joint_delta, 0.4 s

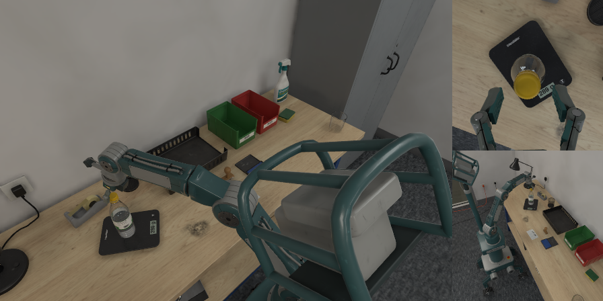R joints -26 30 60 0 70 0, 600 282 249, 30 15 -94, 44 -90 0, 52. Base. Camera -91 416 996, 54 -50 -68, -68 -73 0

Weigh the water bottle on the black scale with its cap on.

R500398599500504500500 B500500500
